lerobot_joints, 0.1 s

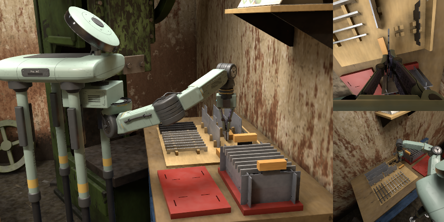R joints 41 108 -73 99 -69 103 -31, 690 101 153, 1 0 -100, 100 9 1, 2. Torso joints 612. Base. Camera 775 -1408 630, -22 94 -26, 98 22 -3
{"j1.pos": 40.9, "j2.pos": 108.3, "j3.pos": -72.6, "j4.pos": 99.3, "j5.pos": -69.1, "j6.pos": 102.9, "j7.pos": -31.3, "grip.pos": 2, "t1.pos": 611.9, "forward.pos": 0.0, "left.pos": 0.0, "turn_left.pos": 0.0}

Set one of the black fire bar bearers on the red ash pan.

{"j1.pos": 49.8, "j2.pos": 107.9, "j3.pos": -70.9, "j4.pos": 106.0, "j5.pos": -67.2, "j6.pos": 102.3, "j7.pos": -23.7, "grip.pos": 0, "t1.pos": 612.0, "forward.pos": -0.2, "left.pos": -0.2, "turn_left.pos": 0.0}
